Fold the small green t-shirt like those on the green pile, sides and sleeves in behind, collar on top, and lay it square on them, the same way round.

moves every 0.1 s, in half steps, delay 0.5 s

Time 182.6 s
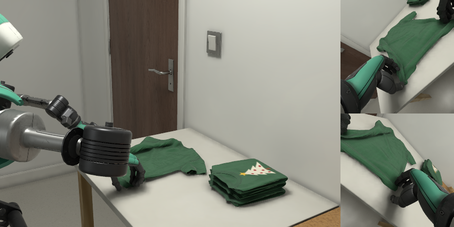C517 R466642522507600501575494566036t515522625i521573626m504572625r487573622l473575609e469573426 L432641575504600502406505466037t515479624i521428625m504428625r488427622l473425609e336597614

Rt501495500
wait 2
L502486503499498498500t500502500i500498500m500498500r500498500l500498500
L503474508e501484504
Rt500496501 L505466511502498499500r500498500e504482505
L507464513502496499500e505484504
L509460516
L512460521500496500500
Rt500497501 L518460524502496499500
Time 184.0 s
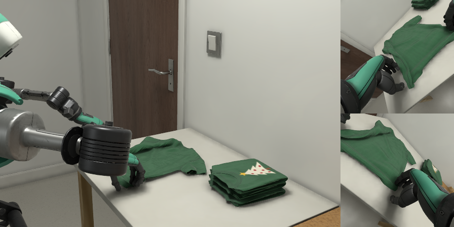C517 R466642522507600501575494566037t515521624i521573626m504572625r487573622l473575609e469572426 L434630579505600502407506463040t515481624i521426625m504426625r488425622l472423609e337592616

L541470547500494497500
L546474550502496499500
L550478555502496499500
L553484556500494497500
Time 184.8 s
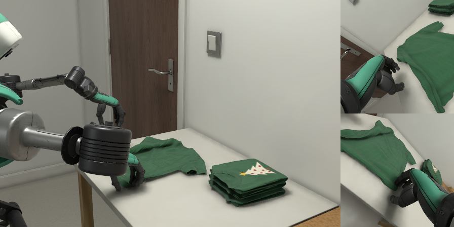C517 R466642522507600501575494566037t515521624i521573626m504572625r487573622l473575609e469572426 L450616597507600504410508457040t515481624i521426625m504426625r488425622l472423609e347590616

L551498550500496497500
L544500544
L537502537502498499500
L522502524
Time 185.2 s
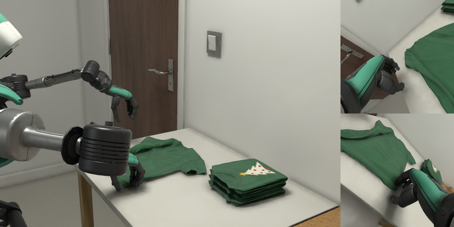C517 R466642522507600501575494566037t515521624i521573626m504572625r487573622l473575609e469573426 L461614610508600504412509454040t515481624i521426625m504426625r488425622l472423609e355589615

hold
hold
hold
L506504491500498500500t500497500i500503500m500503500r500503500l500502500
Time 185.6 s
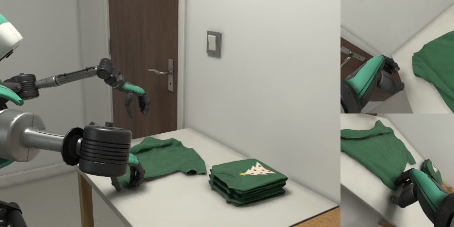C517 R466642522507600501575494566037t515521624i521573626m504572625r487573622l473575609e469573426 L470614619508600504413509452040t515481624i521426625m504426625r488425622l472423609e363589613

Rt500499501 L513510483t500495500i500502500m500501500l500503500
L519516479498496501500t501485497i500507499m500504499
L521520478498496501500t500498500i500502500m500501500
L520524476500496503500t500503500i501500500
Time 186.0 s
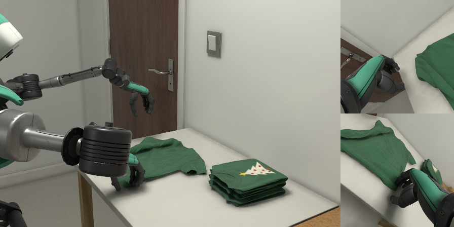C517 R466642522507600501575494566037t515521624i521573626m504572625r487573622l473575609e469573426 L472614621509600505413510452040t515481624i521426625m504426625r488425622l472423609e364589613

L519526479500494503500i500498500
L519530479498494501500i500499500
L516534481498496501500
L513536483500496503500
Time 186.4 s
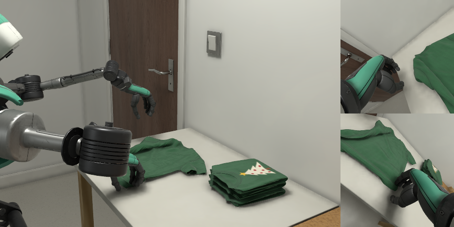C517 R466642522507600501575494566037t515521625i521573626m504572625r487573622l473575609e469573426 L475616617508600505414509450027t515472623i521430625m504428625r488428622l472426609e368590611

Rt500499500 L511536487500496503500
L509536491497494502500e509506491
L505534494
L503528498498496501500
